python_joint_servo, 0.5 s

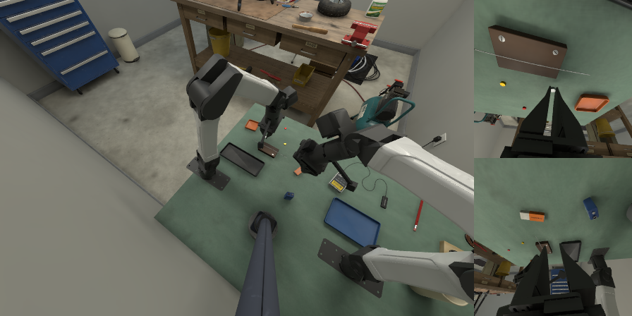R joints 56 -2 108 51 80 -33, 238 -30 118, 7 41 -91, -100 1 -8, 24. L joints 23 9 117 40 98 25, 353 181 25, 28 3 -96, -5 100 2, 9. Camera -105 37 628, 41 28 -87, 56 -83 0
right.servo_j([0.973, -0.035, 1.885, 0.896, 1.402, -0.572])
right.gripper.move(0.024)
left.servo_j([0.402, 0.152, 2.037, 0.702, 1.709, 0.429])
left.gripper.move(0.009)

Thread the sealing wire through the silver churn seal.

right.servo_j([0.986, 0.342, 1.570, 0.841, 1.404, -0.570])
left.servo_j([0.333, 0.180, 1.760, 0.899, 1.470, 0.179])
left.gripper.move(0.004)
